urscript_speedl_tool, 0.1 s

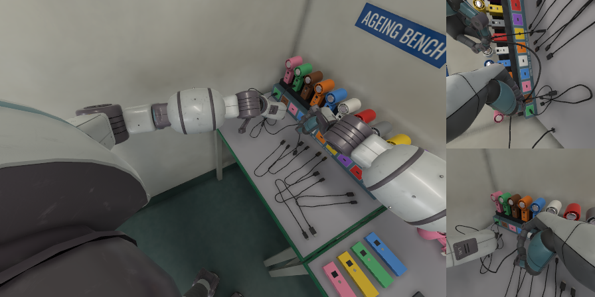R 296 557 488, -40 83 40, 70 0 71, 0, tips 25 46 133, 32 61 135, 9 56 79. L 208 602 631, 8 58 81, -98 -8 16, 0, tips 18 -45 154, 25 -64 155, 9 -56 79. Base. Camera 743, 0 82 57, 100 0 0

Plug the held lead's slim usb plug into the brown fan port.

speedl(in_tool([-0.103, 0.080, 0.073, -0.03, 0.24, 0.02]), a=5) # right
rq_move(255) # right
set_thumb([0.000, 0.000, 0.000]) # right
set_index([0.000, 0.000, 0.000]) # right
set_middle([0.000, 0.000, 0.000]) # right
speedl(in_tool([-0.056, -0.036, 0.026, 0.06, -0.73, 1.21]), a=5) # left
rq_move(255) # left
set_thumb([0.000, 0.000, 0.000]) # left
set_index([0.000, 0.000, 0.000]) # left
set_middle([0.000, 0.000, 0.000]) # left
set_base([0.000, 0.000, 0.00])
